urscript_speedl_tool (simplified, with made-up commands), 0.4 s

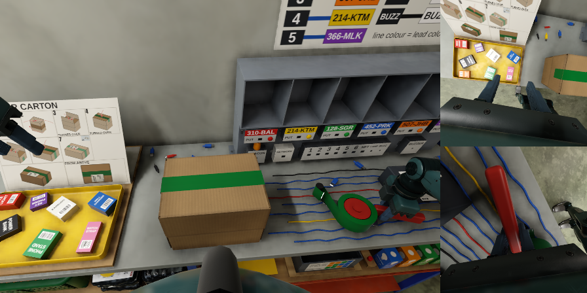R 511 627 346, 0 100 -1, -28 -1 -96, 22. L -381 288 293, 1 97 26, 100 -1 -1, 56. Base. Head 0 44. Camera 656, 0 70 72, 100 0 0

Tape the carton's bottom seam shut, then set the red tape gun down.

right: speedl(in_tool([-0.002, 0.000, 0.019, 0.00, 0.00, 0.00]), a=5)
right: rq_move(254)
left: speedl(in_tool([0.000, 0.000, 0.000, 0.00, 0.00, 0.00]), a=5)
left: rq_move(126)
set_base([0.000, 0.000, 0.000])
set_head([0.00, 0.00])
